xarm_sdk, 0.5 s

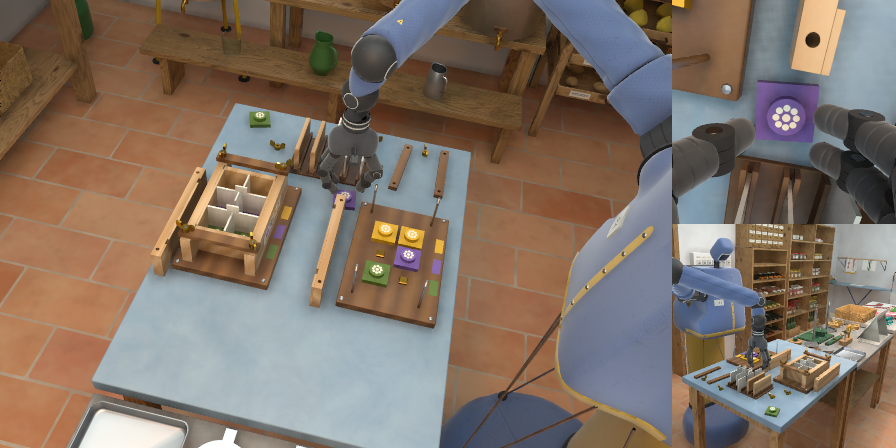R 701 -159 40, 0 0 -100, 95 30 0, 40, tips 0 -32 176, 15 30 178, -15 30 178. Base. Camera 421 877 1108, 18 -64 -75, -93 -37 9
arm.set_servo_cartesian([701.0, -159.4, 39.8, -179.9, -0.1, 107.7])
arm.set_gripper_position(223)
arm.move_thumb(0.0, -32.2, 176.0)
arm.move_index(15.2, 30.2, 177.9)
arm.move_middle(-15.2, 30.2, 178.1)
base.move(0.0, 0.0, 0.0)

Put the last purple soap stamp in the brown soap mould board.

arm.set_servo_cartesian([702.1, -155.6, 16.6, -180.0, -0.1, 107.4])
arm.set_gripper_position(224)
arm.move_thumb(0.0, -31.7, 176.3)
arm.move_middle(-15.2, 30.3, 178.1)
